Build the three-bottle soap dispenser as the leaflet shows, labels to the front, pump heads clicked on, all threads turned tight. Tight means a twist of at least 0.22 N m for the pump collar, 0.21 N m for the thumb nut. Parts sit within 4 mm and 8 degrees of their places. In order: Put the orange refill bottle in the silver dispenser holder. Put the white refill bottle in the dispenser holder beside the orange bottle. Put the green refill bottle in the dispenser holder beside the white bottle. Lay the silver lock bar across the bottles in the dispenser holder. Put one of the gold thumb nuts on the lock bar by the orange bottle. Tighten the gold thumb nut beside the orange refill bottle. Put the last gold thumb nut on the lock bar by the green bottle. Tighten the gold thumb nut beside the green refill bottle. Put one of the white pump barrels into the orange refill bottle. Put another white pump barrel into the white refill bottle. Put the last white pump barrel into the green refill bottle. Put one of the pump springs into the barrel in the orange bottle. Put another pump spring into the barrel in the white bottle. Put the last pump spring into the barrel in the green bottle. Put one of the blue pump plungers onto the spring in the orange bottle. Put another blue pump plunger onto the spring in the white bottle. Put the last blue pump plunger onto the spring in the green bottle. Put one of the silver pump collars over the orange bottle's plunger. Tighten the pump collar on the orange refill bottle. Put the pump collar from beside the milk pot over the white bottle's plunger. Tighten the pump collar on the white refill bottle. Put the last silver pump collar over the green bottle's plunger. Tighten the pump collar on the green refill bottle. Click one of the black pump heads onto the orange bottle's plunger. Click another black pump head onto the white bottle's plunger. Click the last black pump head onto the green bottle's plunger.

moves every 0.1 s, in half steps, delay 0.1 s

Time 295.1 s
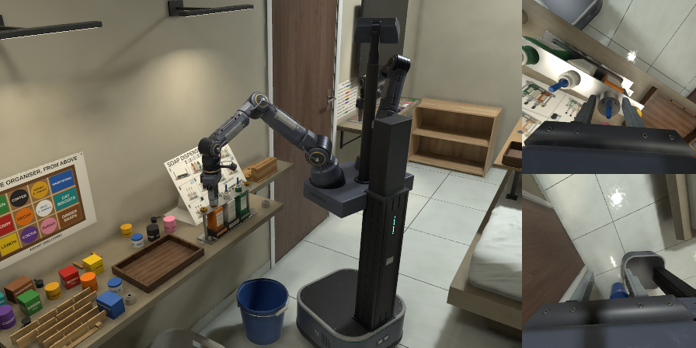C524 R644698862500600500559500419055e665604795 L446707644500600500484500401047e492625703

L502500498500500500460
L502500498500500500460
L502498498500500500460
L502498498
hold
L502500498500500502463
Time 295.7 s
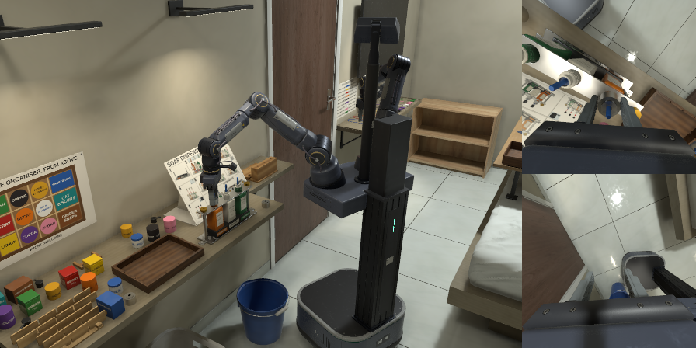C524 R644698862500600500559500419055e665604795 L446707644501600500484500401037e491625703

L502500498500508502500
L500500498500546500500
L500500498500586500500e507488487
L502500498500610500500
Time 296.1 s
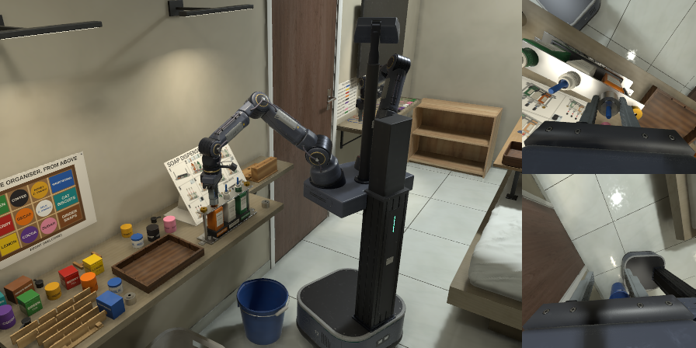C524 R644698862500600500559500419055e665604795 L446707644500600500473500404036e492624703

L502500498500614500500
L502500498500614500500
L502500498502612500500
L504500499502614498500
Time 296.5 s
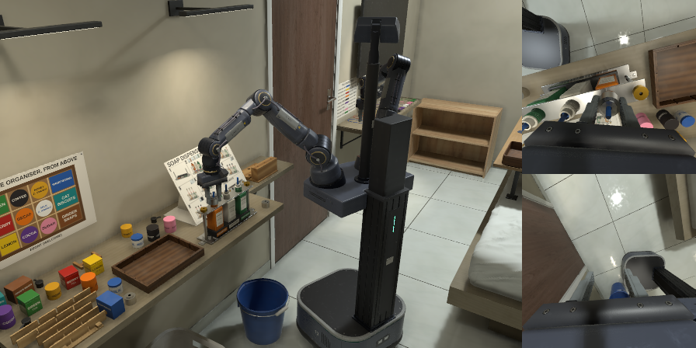C524 R644698862500600500559500419055e665604795 L446707644500600499413500452036e495620699

L504500499500614498500
L504500501500614498500
L504500499500616498500
L504500499502614498500
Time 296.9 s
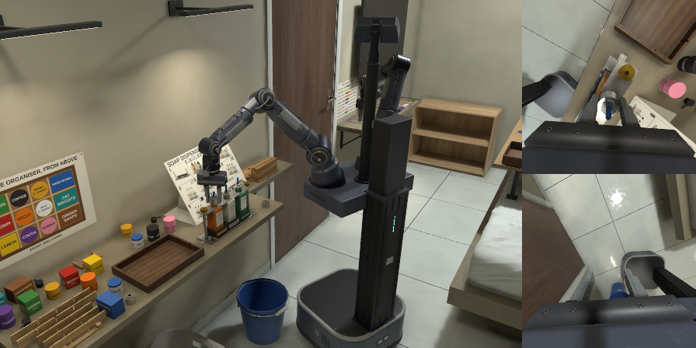C524 R644698862500600500559500419055e665604795 L446707644499600499405500530036e498617694

L504500499500614498500e508496483
L504500499500614498500
L504500499500614498500
L504500499500616498500
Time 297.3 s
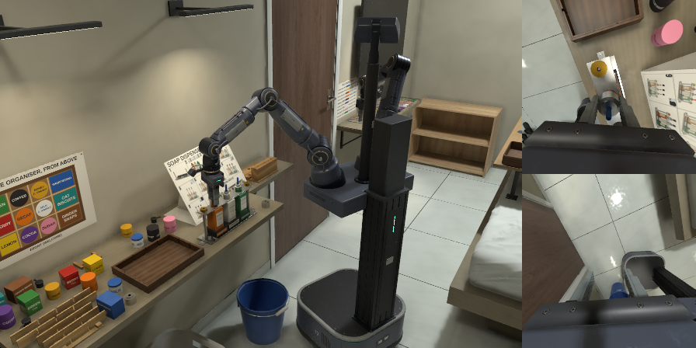C524 R644698862500600500559500419055e665604795 L446707644499600500455500589036e501616690

L505500497500614498500
L505500497500614498500
L505500497500612498500
L505500497500612500500
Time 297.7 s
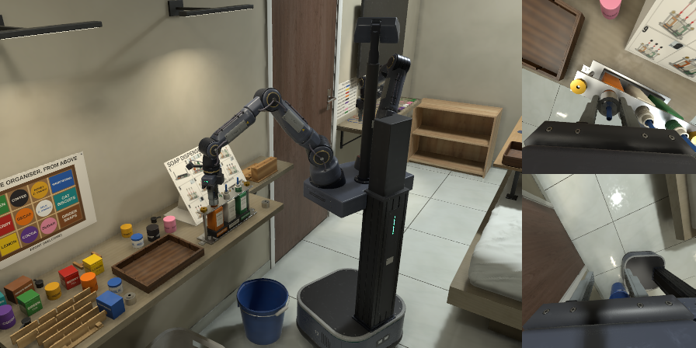C524 R644698862500600500559500419055e665604795 L446707644500600500535500594036e503614686

L505500497500614500500
L505500497500614498500
L505500497500614498500
L505500497500614498500
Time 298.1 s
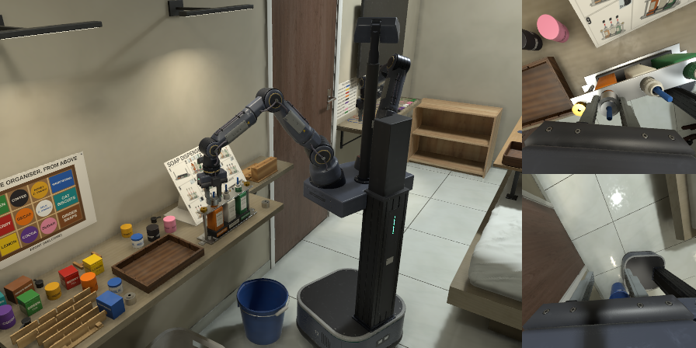C524 R644698862500600500559500419055e665604795 L446707644500600500591500540036e505614682

L505500497500614498500
L505500497500612498500
L505500497500606498500
L504500499500570498500
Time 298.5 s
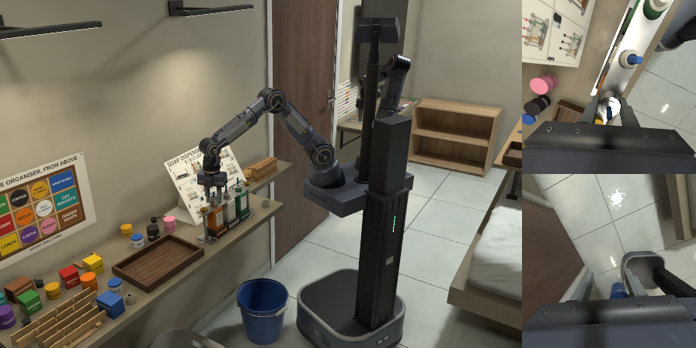C524 R644698862500600500559500419055e665604795 L446707644500600500593500462036e507613679

L504500499500530498500
hold
hold
L502500498500500498511
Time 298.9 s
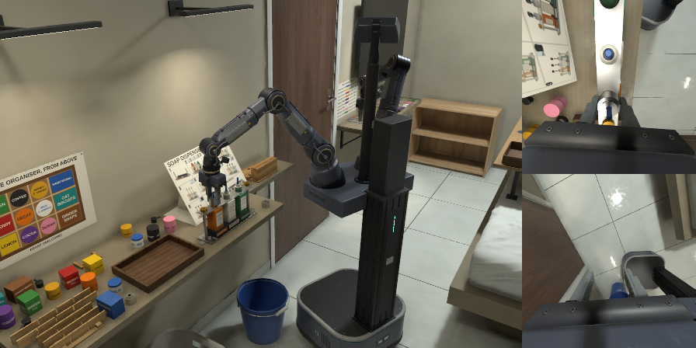C524 R644698862500600500559500419055e665604795 L446707644499600500576500435036e507613678

hold
hold
L502498498
L502498498500492500500
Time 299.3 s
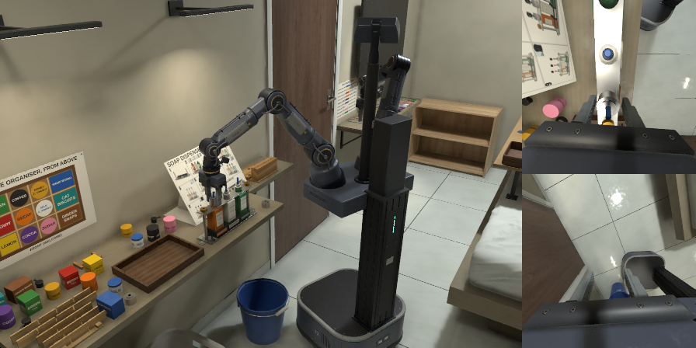C524 R644698862500600500559500419055e665604795 L446707644500600500576500435047e507613678

L502498498500456500500
L502498500500418500500
L500498500500396500500
L500500498498392500500
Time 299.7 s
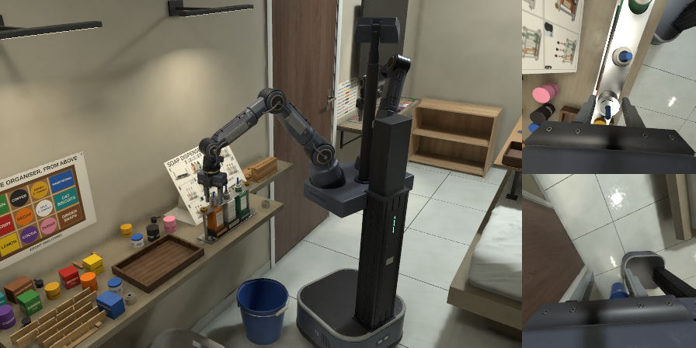C524 R644698862500600500559500419055e665604795 L446707644500600500595500468047e507614679

L502500498498394500500
L502498498500394500500e489502520
L502498500500392502500
L500498500500392500500
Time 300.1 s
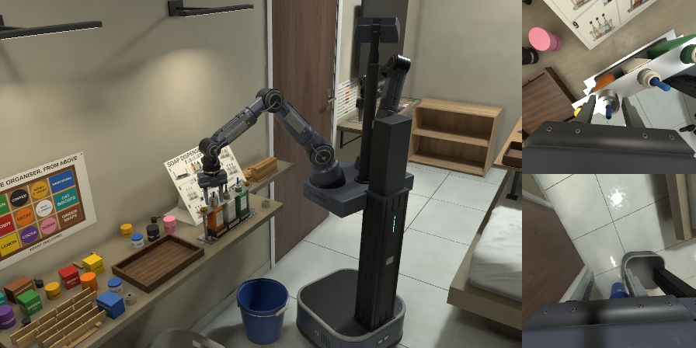C524 R644698862500600500559500419055e665604795 L446707644500600500590500543047e505614682

L502500498500394500500
L502498498500392500500
L502498498500394500500
L502498498500392500500
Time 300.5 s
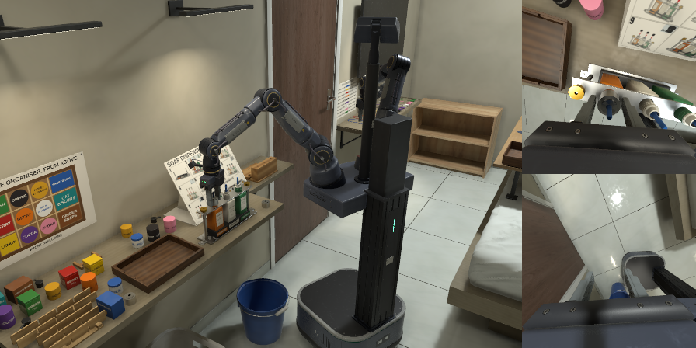C524 R644698862500600500559500419055e665604795 L446707644500600500537500593047e503614686

L502500498500392500500
L502500498500390500500
L502498498500392500500
L502498500500392500500
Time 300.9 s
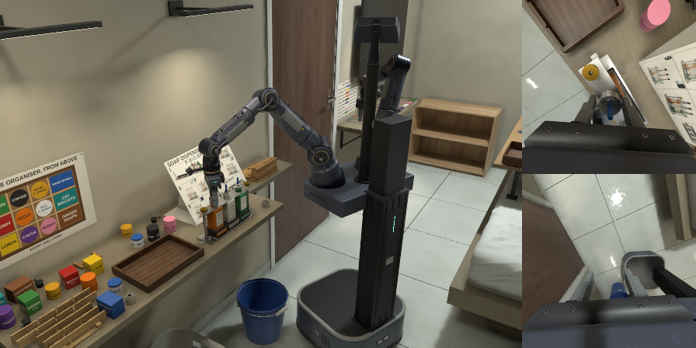C524 R644698862500600500559500419055e665604795 L446707644500600500462500593047e501616689

L502500500500392500500
L502500498500394500500
L500498498500392500500e484514525
L502498498500392500500
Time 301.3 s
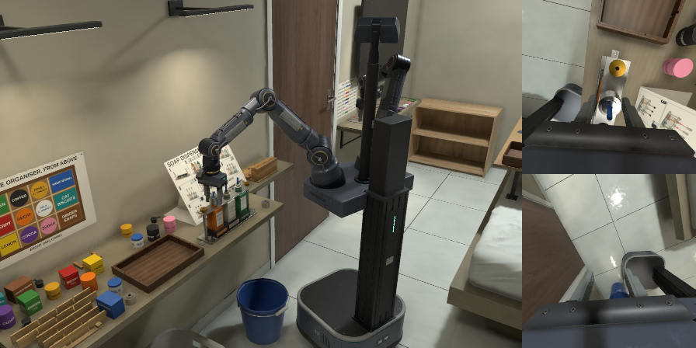C524 R644698862500600500559500419055e665604795 L446707644500600500409500541047e499617692

L502498500500392500500
L502500498500398500500
L502500498500438500500
L502500498500474500500
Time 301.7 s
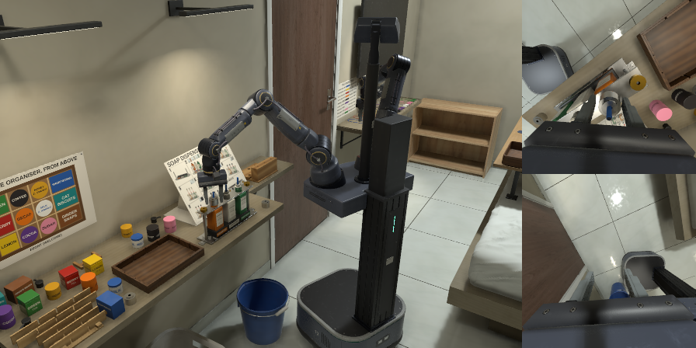C524 R644698862500600500559500419055e665604795 L446707644500600500404500471047e496620697

L502498498
L502498498500500502460
L502498498500502502460
L502498498500500500460
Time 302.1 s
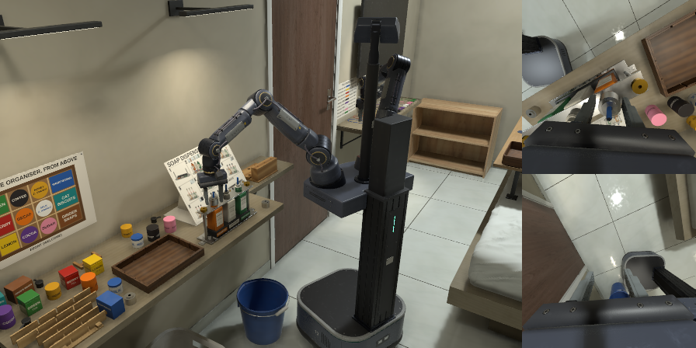C524 R644698862500600500559500419055e665604795 L446707644500600500406500466047e495620697

L500498500500500500460
L502500498500500500490
L502498498500500500490
L502498498500508500490
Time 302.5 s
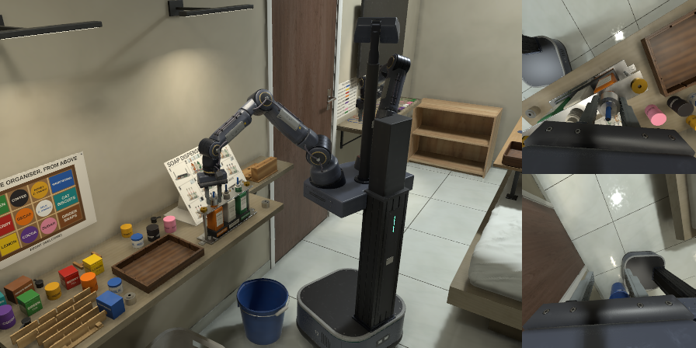C524 R644698862500600500559500419055e665604795 L446707644500600500406500466036e496620697

L502500498500544500500
L502500498500586500500
L502500498500608500500
L502500498500612498500
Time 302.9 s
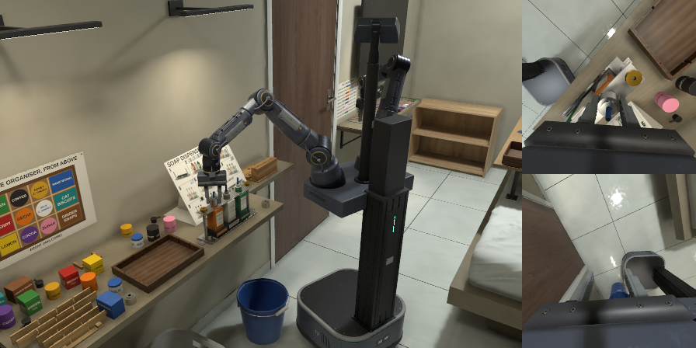C524 R644698862500600500559500419055e665604795 L446707644500600499400500504036e497619696

L504500499500614498500
L504500499502612498500
L504500499502610498500
L504500499500610498500
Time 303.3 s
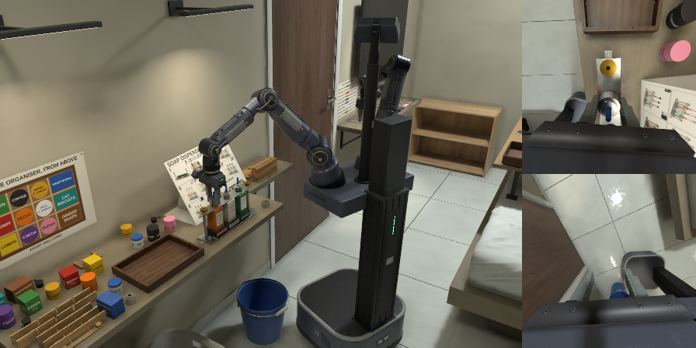C524 R644698862500600500559500419055e665604795 L446707644500600500433500574036e500616691

L504500499500612498500
L504500499500614498500
L504500499500614498500e505498487
L505500497502614498500
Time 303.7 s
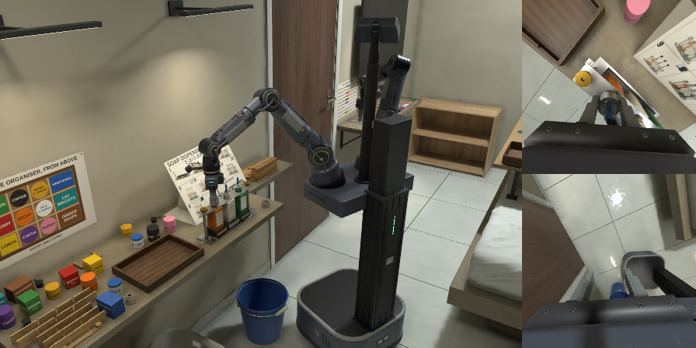C524 R644698862500600500559500419055e665604795 L446707644500600499507501600036e502615687

L505500497502612498500
L505500497500614498500
L507500497500614498500
L507500497500606498500
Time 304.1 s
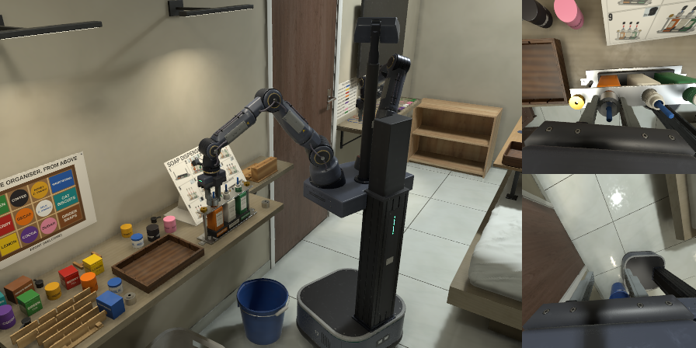C524 R644698862500600500559500419055e665604795 L446708644500600500576501565036e504614684

L505500497500586498500
L505500497500560498500
L505498497500530498500
hold
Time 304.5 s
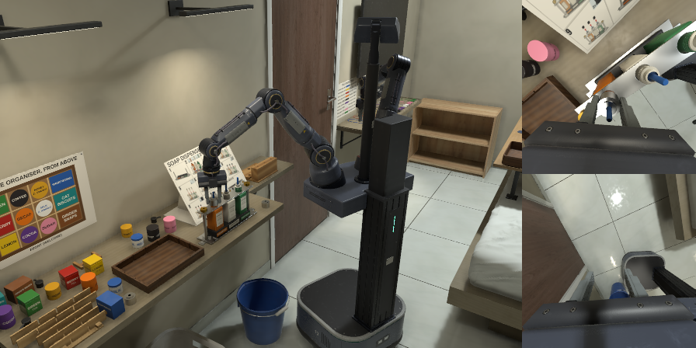C524 R644698862500600500559500419055e665604795 L446708644499600500599501517036e505614682

hold
hold
L505500497500508498500
L505500497500514498500
hold
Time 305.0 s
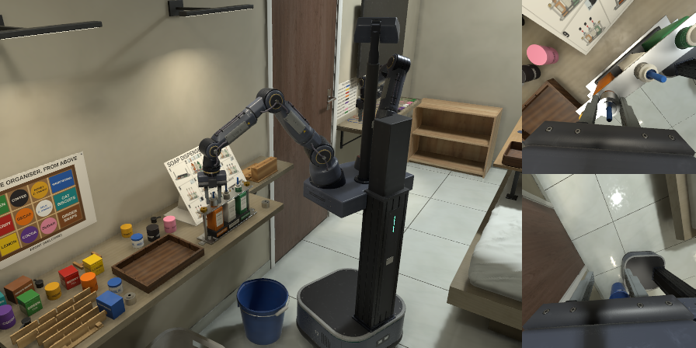C524 R644698862500600500559500419055e665604795 L446708644499600500599501513036e505614681

hold
L504500499
hold
L504500499500502498500
L504500499500508498500
L504500499500512498500
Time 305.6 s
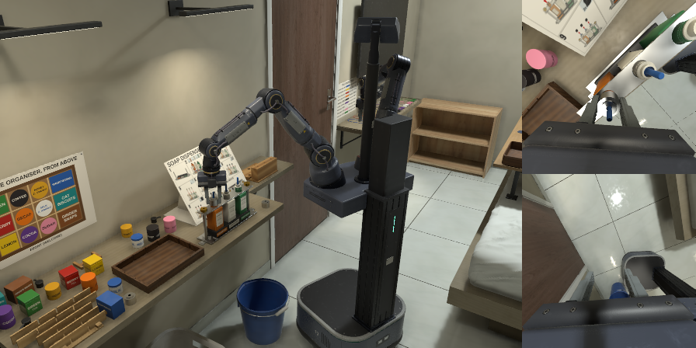C524 R644698862500600500559500419055e665604795 L446708644500600500600500509036e505614681

L504500499500510500500
hold
hold
L504500499500502498514
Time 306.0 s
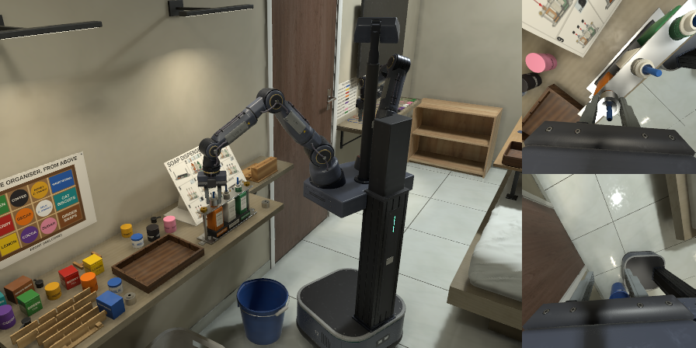C524 R644698862500600500559500419055e665604795 L446708644500600500600500503036e506614681

hold
hold
hold
L500496500
L500482500
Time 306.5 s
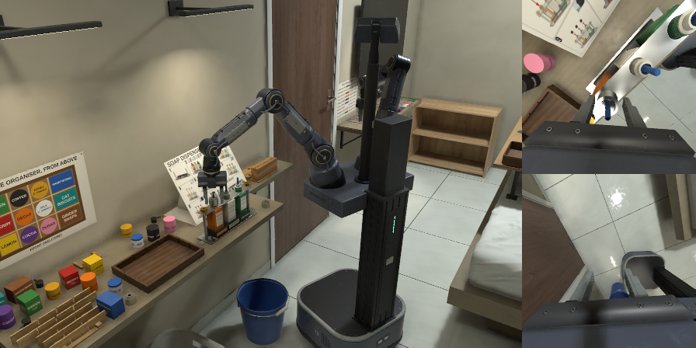C524 R644698862500600500559500419055e665604795 L447708644500600500600500503050e505614681

L500468500
L502462498
L502462498
L502464498
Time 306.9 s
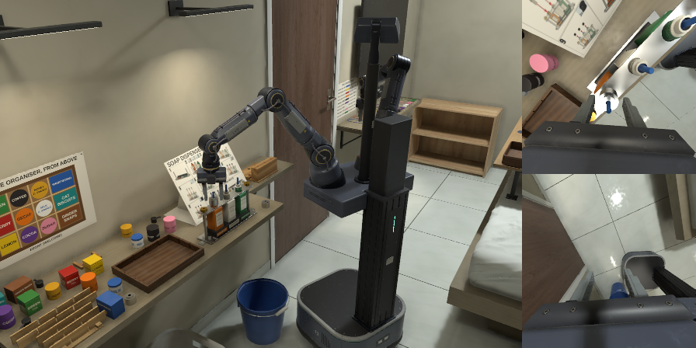C524 R644698862500600500559500419055e665604795 L446703644500600500600500503050e507612681

L502464498
L502454498
L502440498
L502446498
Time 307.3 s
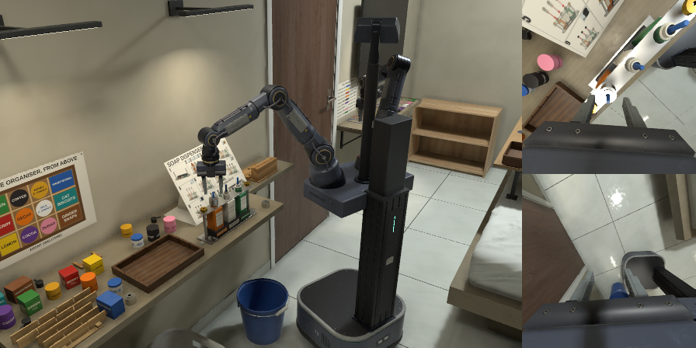C524 R644698862500600500559500419055e665604795 L446695644501600500600499503050e509610682

L502462498
L502480498
hold
hold
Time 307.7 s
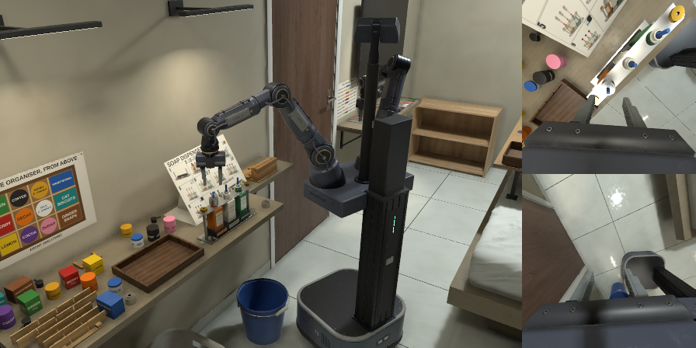C524 R644698862500600500559500419055e665604795 L447687644500600500600500503050e512609682

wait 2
B499500500
B491497500
B476491501
B463486501
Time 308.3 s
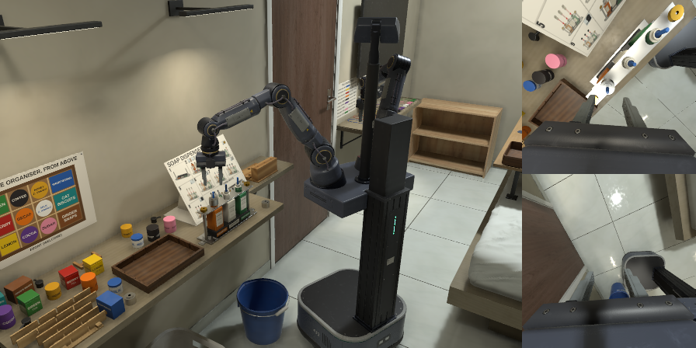C524 R645698861500600500559500419055e666604794 L448687643501600500600499503050e512609682

B456484501
B459485500
B471489501
hold
